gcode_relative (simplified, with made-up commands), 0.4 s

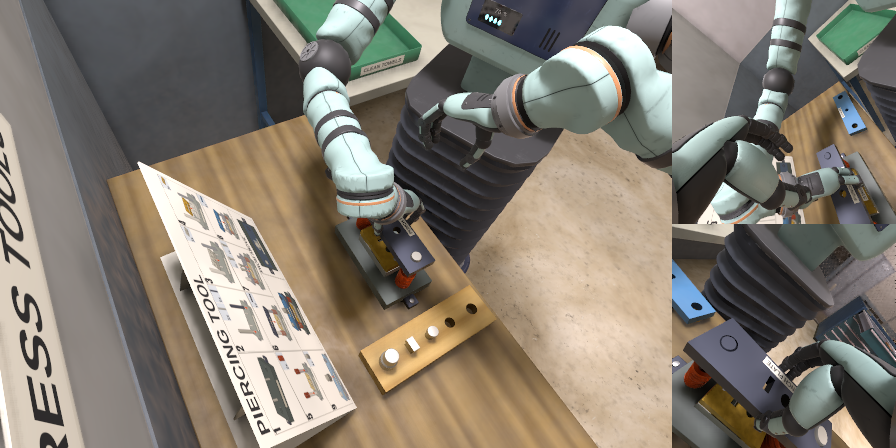R 393 4 135, 0 0 -100, -91 40 0, 48, tips 12 9 105, 20 70 105, 5 70 106. L 379 36 341, 1 0 -100, 9 100 0, 41, tips 12 -13 105, 20 -66 105, 5 -66 106. Base. Camera 793 112 741, -47 -26 -85, -60 80 9

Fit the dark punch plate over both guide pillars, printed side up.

T1 G91 G1 X-0.5 Y0.0 Z-9.4 A0.1 B-0.3 C-0.4 S33.5
T2 G91 G1 X0.0 Y0.0 Z0.0 A0.0 B0.0 C0.0 S40.7
